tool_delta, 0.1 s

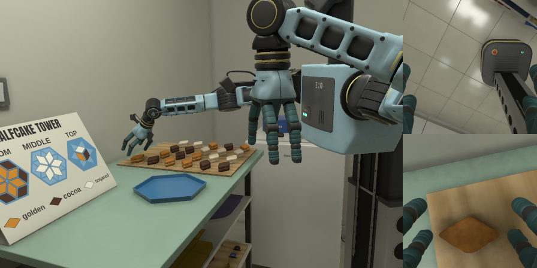R -303 350 1385, -47 81 34, 59 0 81, 82, tips 19 -49 131, 19 49 131, -19 49 131, -19 -48 131. L 120 148 566, 0 100 0, -12 0 99, 112, tips 19 66 131, 19 -66 131, -19 -66 131, -19 66 131. Base. Camera 419, -1 21 98, 100 4 0

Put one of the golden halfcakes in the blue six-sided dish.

R487500519500500500493t500505500i500495500m500495500r500505500 L500500500500500500500 B500500500
